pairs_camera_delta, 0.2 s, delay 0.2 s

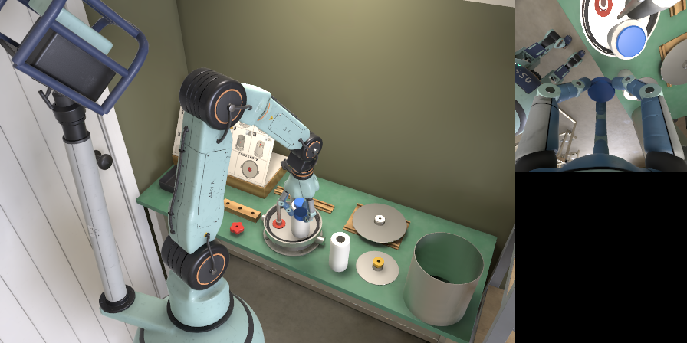R 124 117 1347, 3 75 66, 100 -2 -3, 37, tips 0 -26 146, 23 13 146, -24 13 146. Base. Camera 1203, -5 -75 -65

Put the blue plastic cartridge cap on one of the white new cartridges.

position x=+104 y=+21 z=-17 rotation rx=-0.4 ry=+0.4 rz=-0.5 grip=-15 thumb thumb_x=+0 thumb_y=+8 thumb_z=-3 index index_x=-10 index_y=-5 index_z=-4 middle middle_x=+10 middle_y=-5 middle_z=-4 | base forward=+0 left=+0 turn_left=+0.0
